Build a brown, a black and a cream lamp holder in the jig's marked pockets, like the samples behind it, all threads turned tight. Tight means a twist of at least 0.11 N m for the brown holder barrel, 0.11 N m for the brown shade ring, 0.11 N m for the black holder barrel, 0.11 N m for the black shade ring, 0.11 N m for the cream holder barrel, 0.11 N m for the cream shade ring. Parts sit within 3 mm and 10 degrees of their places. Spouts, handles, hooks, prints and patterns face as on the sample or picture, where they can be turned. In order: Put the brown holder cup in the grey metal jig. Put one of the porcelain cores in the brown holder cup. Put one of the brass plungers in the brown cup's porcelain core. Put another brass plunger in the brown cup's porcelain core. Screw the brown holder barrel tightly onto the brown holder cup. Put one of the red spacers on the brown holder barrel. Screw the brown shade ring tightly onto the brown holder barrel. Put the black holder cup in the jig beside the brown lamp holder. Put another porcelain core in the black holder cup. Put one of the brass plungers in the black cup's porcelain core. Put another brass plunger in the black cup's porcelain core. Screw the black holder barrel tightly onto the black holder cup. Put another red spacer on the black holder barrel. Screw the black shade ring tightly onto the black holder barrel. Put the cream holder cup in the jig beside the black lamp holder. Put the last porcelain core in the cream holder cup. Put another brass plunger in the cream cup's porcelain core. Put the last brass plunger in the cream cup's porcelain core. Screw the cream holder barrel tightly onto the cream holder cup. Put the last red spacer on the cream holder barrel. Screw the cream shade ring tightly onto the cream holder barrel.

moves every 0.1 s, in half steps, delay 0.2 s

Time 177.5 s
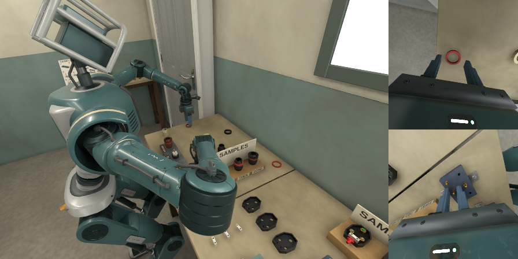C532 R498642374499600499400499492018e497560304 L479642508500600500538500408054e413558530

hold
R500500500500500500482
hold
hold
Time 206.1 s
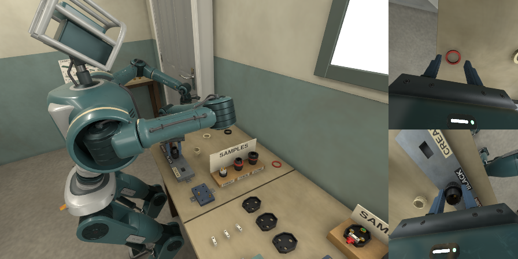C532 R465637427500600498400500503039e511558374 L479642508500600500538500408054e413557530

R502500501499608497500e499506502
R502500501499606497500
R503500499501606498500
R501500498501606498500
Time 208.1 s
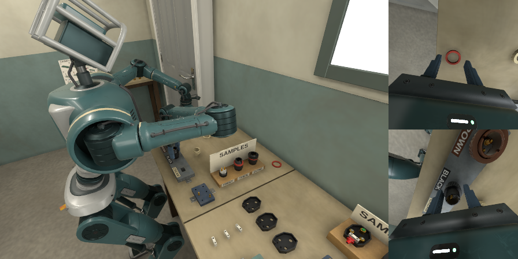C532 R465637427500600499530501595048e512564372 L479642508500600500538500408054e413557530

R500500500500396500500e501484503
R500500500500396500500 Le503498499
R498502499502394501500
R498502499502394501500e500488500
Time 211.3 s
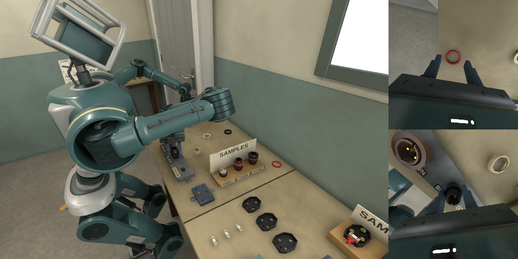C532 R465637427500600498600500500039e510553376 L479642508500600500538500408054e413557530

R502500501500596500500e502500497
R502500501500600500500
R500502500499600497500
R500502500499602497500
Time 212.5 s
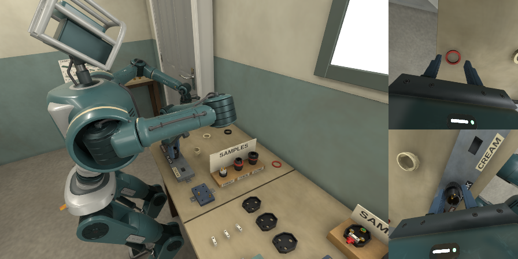C532 R465637427499600499447498415039e511556374 L479642508500600500538500408054e413557530

R502502501501602498500
R502502501499602497500e502502501
R502502501498602499500 Le500500500
R502502501500600500500
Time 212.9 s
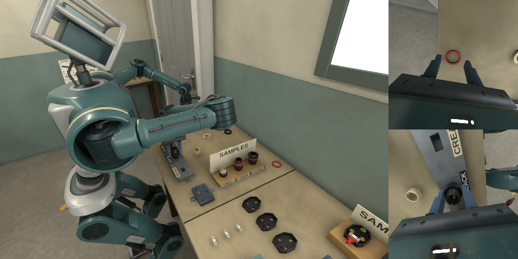C532 R465637427499600499403499476039e512558373 L479642508500600500538500408054e413557530

R502502501501586498500e502504497
R502502501499568497500
R502500501498558499500
R502500501500556500500
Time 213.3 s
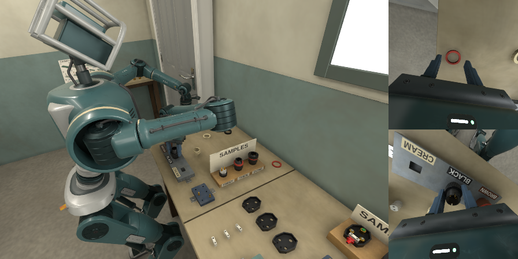C532 R465637427499600499410500543039e512559373 L479642508500600500538500408054e413557530

R502500501500556500500
R503502499500554500500
R501502498500536500500
hold
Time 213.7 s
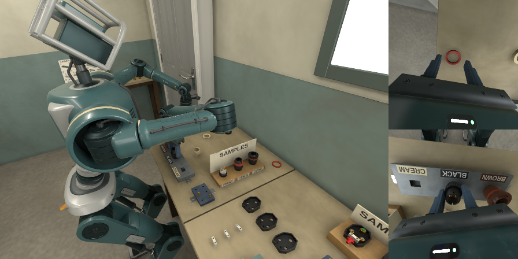C532 R465637427500600499436500576038e512561373 L479642508500600500538500408054e413557530

R500500500500504500500
hold
R500500500500502500512
hold
hold
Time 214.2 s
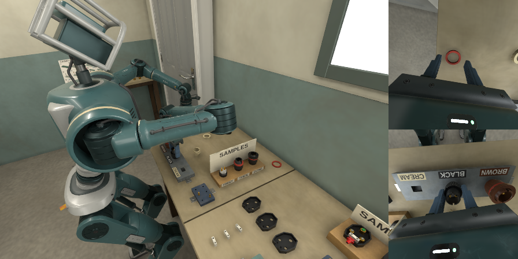C532 R465637427500600499444500583038e512562372 L479642508500600500538500408054e413557530

hold
hold
R500482500 L500510500500498500500
R500458500 L500522500
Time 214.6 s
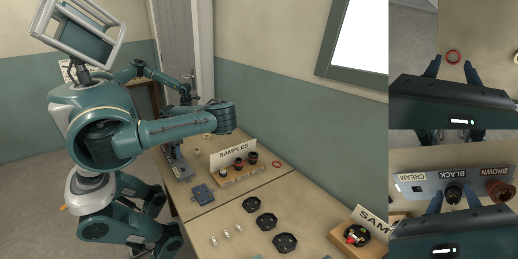C532 R465637427500600499444500583051e512562372 L479642508500600500538500408054e413557530

R504432498497494501500 L500524500
R511410497496484502487 L500518500500500500477
R535410493495476504500 L500510500
R561424487494472506500
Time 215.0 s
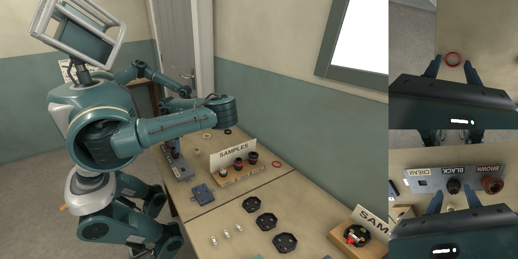C532 R466626427499600498441501581051e512557371 L479646508500600500539500408054e414558529

R585448485493468508500
R599470482491468507500
R604482480492468505500
R607488480492468505500
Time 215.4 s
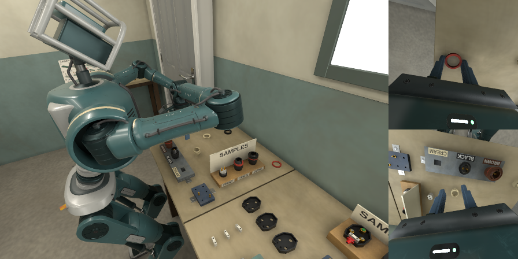C532 R480611424495600494425501566038e513550361 L479647508500600500539500408039e415559529

R607488480492468505500
R606488481492468502500
R609488481492468502500e498492499 L498488492500498500500
R609490481492468502500 L495474476500496500500
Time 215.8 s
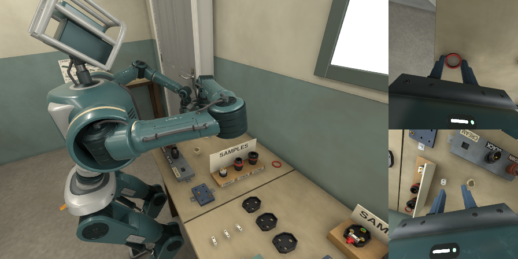C532 R504608420493599487411500547038e514551352 L479647508500600500539500408039e415559529

R606488481493466500500 L491466448500492500500
R604490480491468499500 L487466420500490500500
R596494482491472499500 L484468405500488500500
R582498488493474500500 L483470399499488502500e535478484
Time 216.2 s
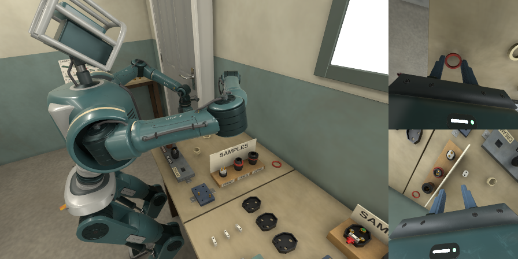C532 R528605415495598479403500524038e513550353 L478641500501600500543500410039e414557529

R558506492494482499500 L483470399499488502500e543476479
R535512495497490498500 L481472398500486500500e547482475
R517510499499494497500 L481472398498486499500e551484469
L481472398497488501500e553480466
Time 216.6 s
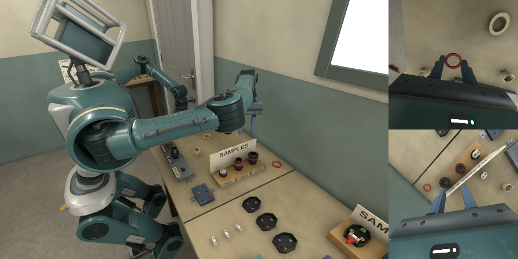C532 R543606412498596474400500509038e513550358 L474634477500600500551500414039e422552526

L481472398499488502500
R500500500500500500500 L482470397500488500500
L484472398500488500500
L483476402498486499500
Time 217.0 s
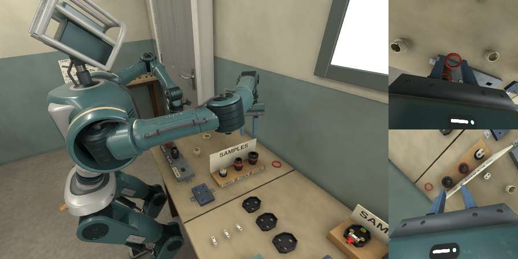C532 R545606412499596474400501507038e513551359 L470628454500600500559500419039e434548518

L483486411497488501500
L486496422499490502500
L492510447500494500500
L496520472498496499500
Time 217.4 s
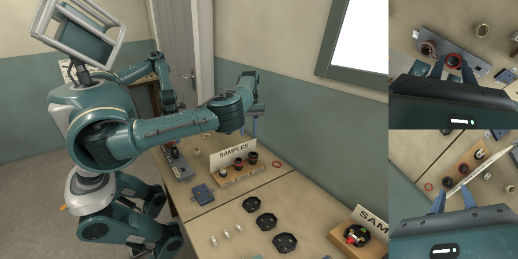C532 R545606412499596473400501507038e513551359 L467623433500600499566499425039e447545505

L499516490e508502486
L499506497e502498497
Le500498500
hold
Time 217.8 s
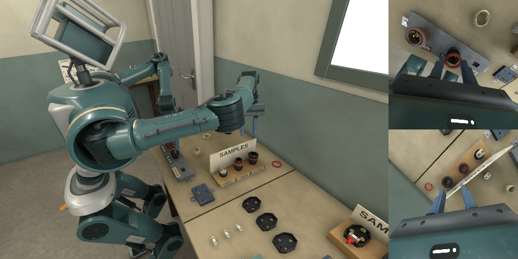C532 R545606412499596474400501507038e513551359 L466626427500600499568499427039e453546498

hold
L499504502
L499506502
L500508500
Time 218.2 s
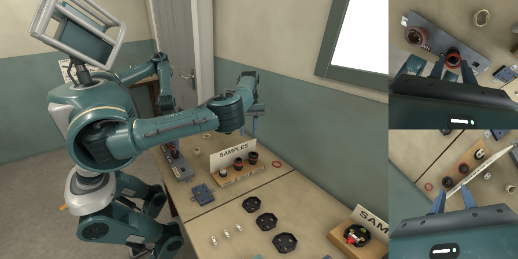C532 R545606412499596474400501507038e513551359 L466626427500600498568499427039e453546498

L502510501
L502510501
L500510500
L498510499
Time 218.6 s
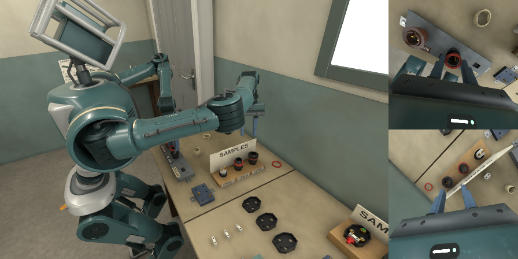C532 R545606412499596474400501507038e513551359 L466628427500600499568499427039e453547498

L500510500
L500510500
L500510500
L500510500
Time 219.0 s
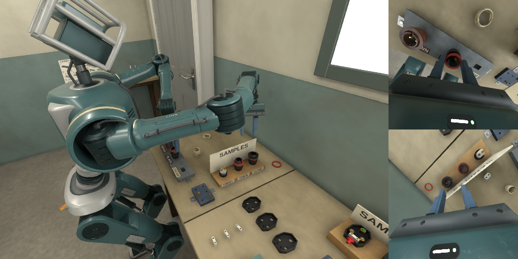C532 R545606412499596474400501507038e513551359 L466630427500600499568499427039e453548497

L500510500
L500510500
L500510500
L500506500
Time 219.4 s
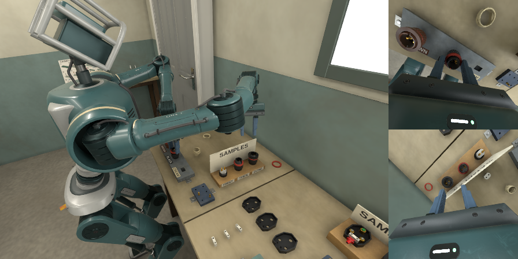C532 R545606412499596474400501507038e513551359 L466632427500600498568499427039e454550497

hold
hold
L500500500
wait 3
L500500500500500500511
hold
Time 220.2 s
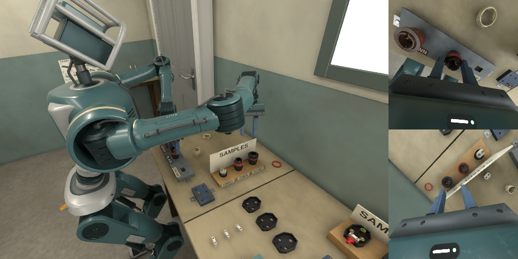C532 R545606412499596474400501507038e513551359 L466633427500600499568499427039e454550497

hold
hold
L500496500500500500510
L500478500
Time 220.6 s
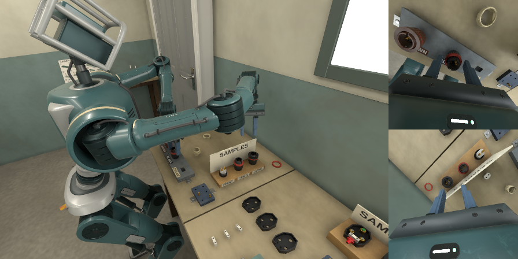C532 R545606412499596474400501507038e513551359 L466633427500600499568499427050e454550497

L503462502500496500500
L514460511499484502500
L529464522498474503500
L542480532495468504500
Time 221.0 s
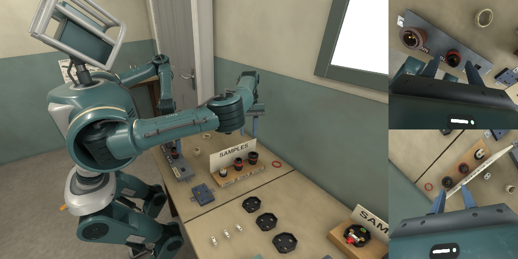C532 R545606412499596474400501507038e513551359 L466629427500600499569499428060e453548498

L549496536495464504500
L552506538496464502500
L552508538496464502500
L552510538496464502500
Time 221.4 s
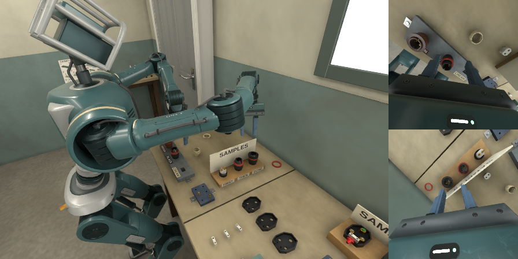C532 R545606412499596474400501507038e513551359 L474624434498600496584499446060e449547503

L550512537495466501500
L550512537496466500500e490506513
L552512538496466500500
L552510538496464500500
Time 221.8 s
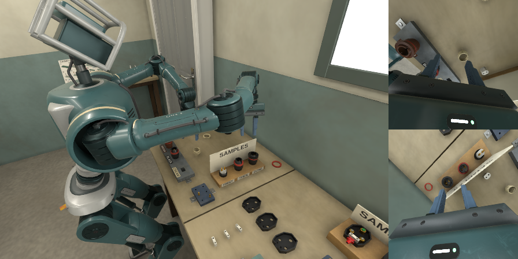C532 R545606412499596474400501507038e513551359 L486626443498600492596500471060e447551507

L552510538496464500500
L552512538496466500500
L553512536496466500500
L553510536494464499500
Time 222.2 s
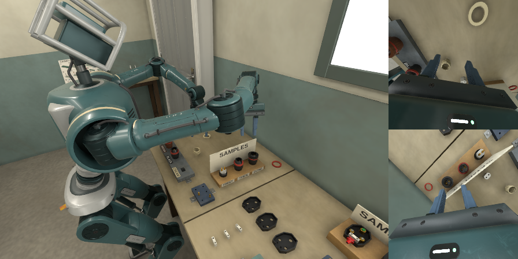C532 R545606412499596474400501507038e513551359 L497629451500599488600500498060e446553508

L552510538494464499500
L554512539497464498500
L553512536497466498500
L552510538495466497500
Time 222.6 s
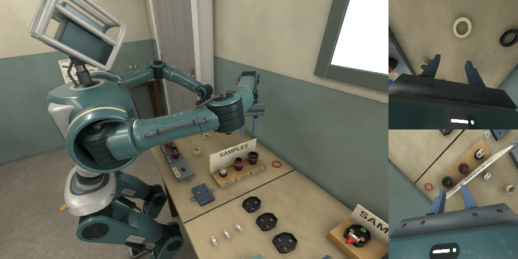C532 R545606412499596474400501507038e513551359 L509632460504599484597500525060e446557508

L554510539495464497500
L553512536498464496500
L553512536498464496500
L552514538496466495500
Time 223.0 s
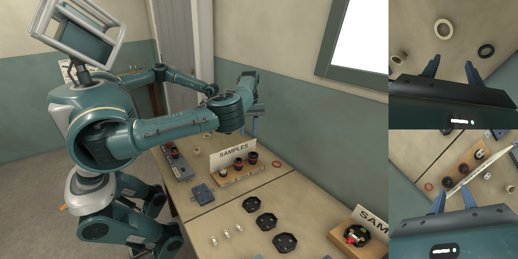C532 R545606412499596474400501507038e513551359 L520634469509598482586501550060e448561506

L550514537496468495500
L542516532498472496500
L534514525499476497500
L523514516499484497500
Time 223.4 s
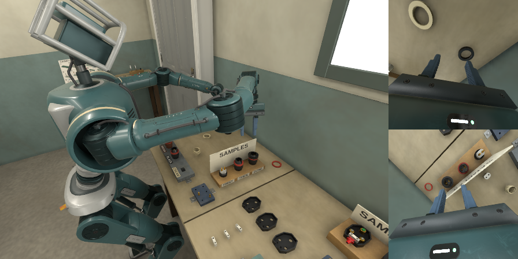C532 R545606412499596474400501507038e513551359 L532637477516597483570501571060e452565502

L514514511499492497500
hold
L502502501500498500500
hold
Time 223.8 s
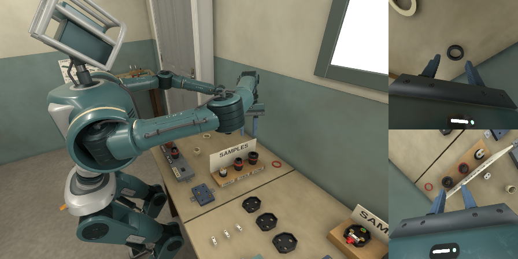C532 R545606412499596474400501507038e513551359 L537641481520597485560500580060e454568498

hold
L499514502
L501526503501502498500
L500528500
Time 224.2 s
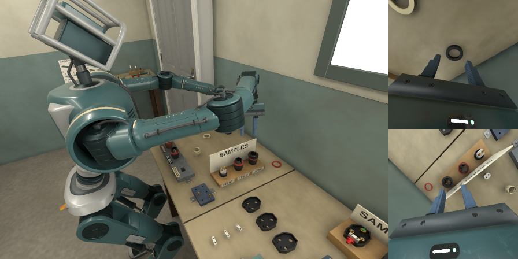C532 R545606412499596474400501507038e513551359 L537641481520597485560500580060e454569498

L500518500
L500510500
hold
hold
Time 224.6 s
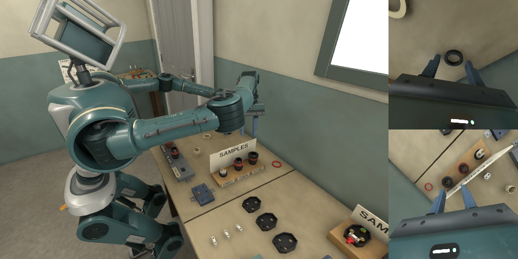C532 R545606412499596474400501507038e513551359 L537646482521597485560500580060e454572497

L500500500500500500475
hold
hold
hold
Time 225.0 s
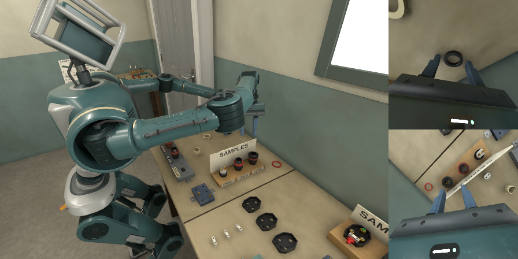C532 R545606412499596474400501507038e513551359 L537647482521597485560499580056e454572497

hold
hold
L500496500
L497480498500494500504
L491460492500488500500e492460518
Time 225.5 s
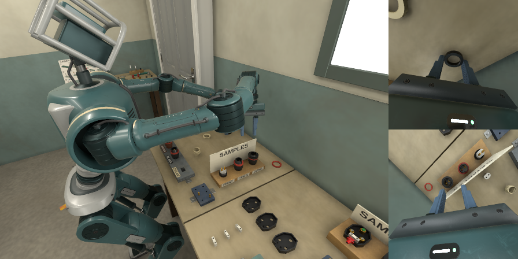C532 R545606412499596474400501507038e513551359 L537647482521597485560499580042e454572497

L469448477500480500500
L446446461500472500500
L429460451499468502500
L421474442499466502500
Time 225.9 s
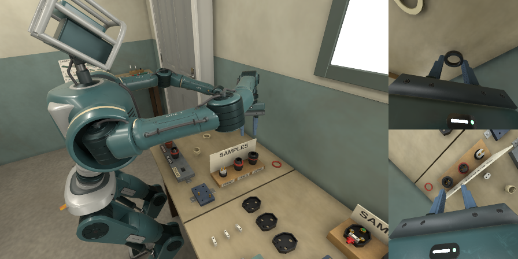C532 R545606412499596474400501507038e513551359 L535639479523597487553499585042e452564502

L418484438499466502500
L416486439499466502500
L416486439500466500500
L417486437500466500500
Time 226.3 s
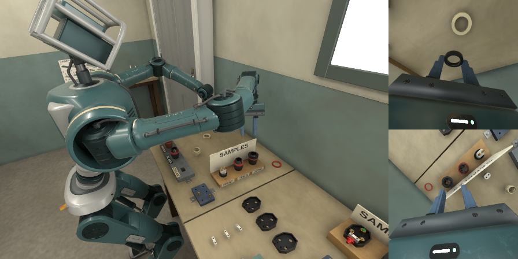C532 R545606412499596474400500507038e513551359 L518632466525596492530500595042e445551509

L417486437499466502500
L416486439499466502500e509468477
L417486440499466502500e513468470
L417486440499466502500e519474465
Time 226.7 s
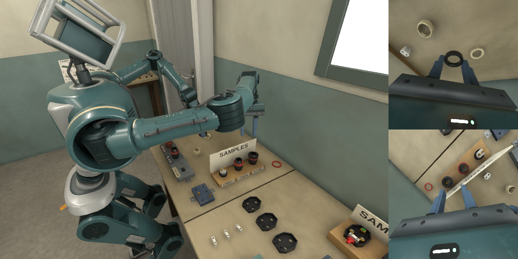C532 R545606412499596474400500507038e513551359 L500628452527596498505500600042e444543507

L417486440500466500500
L419488441500468500500
L430492449499472502500
L443498459499476502500
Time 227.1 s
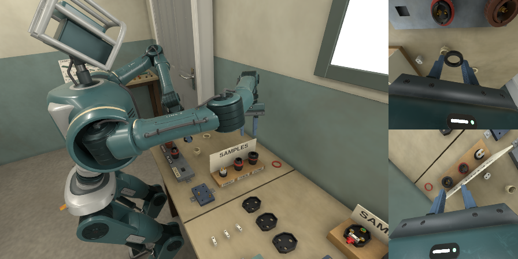C532 R545606412499596474400501507038e513551359 L481625438526596504480501598042e448537500

L460506469499484502500e520498463
L476510481500490500500
L488508493
hold
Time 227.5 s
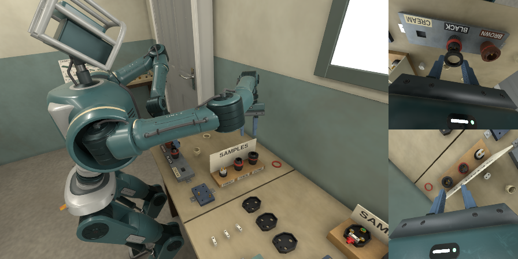C532 R545606412499596473400501507038e513551359 L468624429524597508463501593042e453536490

hold
hold
L501502498
L503506499
L503508499
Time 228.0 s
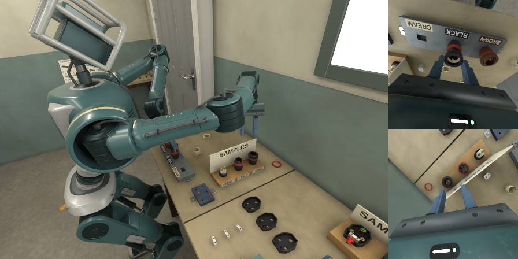C532 R545606412499596474400501507038e513551359 L467625428524597509461501592042e454536489

L501510498
L500510500
L500510500
L500510500
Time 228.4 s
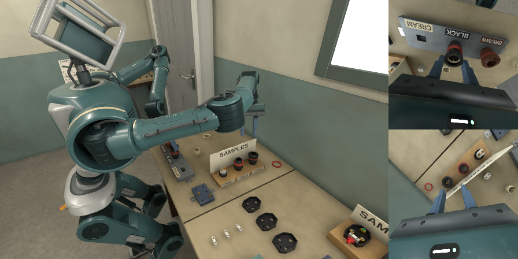C532 R545606412499596474400501507038e513551359 L467627427524597509461501592042e455537488

L500510500
L500506500
hold
hold
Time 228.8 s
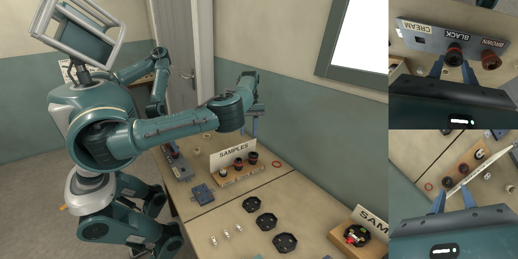C532 R545606412499596474400501507038e513551359 L467629427524597509461501592042e456539488

L500500500
hold
hold
hold
L500500500500500500512
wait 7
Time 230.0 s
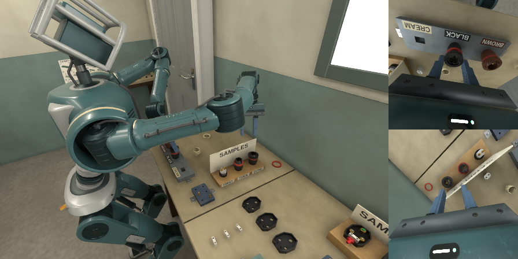C532 R545606412499596474400501507038e513551359 L467629427524597509461501592042e456539488

L500502500499500502500
L498504499496500507500
L498504499494500515500
L497502498491500520500
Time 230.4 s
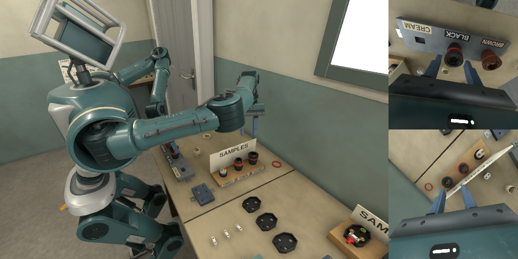C532 R545606412499596474400501507038e513551359 L467629427524597509461501592054e456539488

L495502497490500522500
L496502500492500521500
L497500498493500517500
L498500499495500513500
